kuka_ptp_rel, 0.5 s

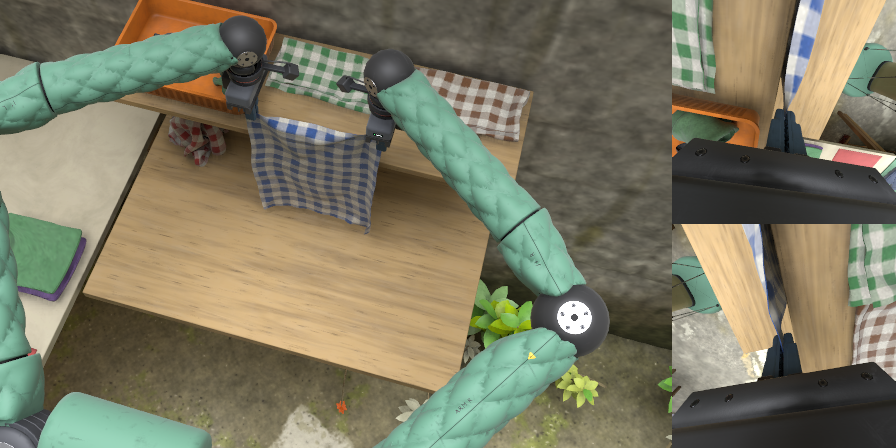R joints 113 39 -95 92 108 -98 -36, 814 -176 442, 0 0 -100, 100 1 0, 2. L joints 118 31 -103 91 113 -92 -33, 812 92 442, 0 0 -100, -100 0 0, 2. Torso joints 653. Base. Camera -19 -317 1705, 45 12 -89, 28 -96 1

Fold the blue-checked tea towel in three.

R: PTP_REL {A1 -1.03, A2 1.58, A3 -0.80, A4 3.76, A5 -2.35, A6 3.07, A7 1.65}
R: GRIP(5.3)
L: PTP_REL {A1 -0.70, A2 1.34, A3 -1.03, A4 3.68, A5 -2.06, A6 3.25, A7 2.09}
L: GRIP(0.8)
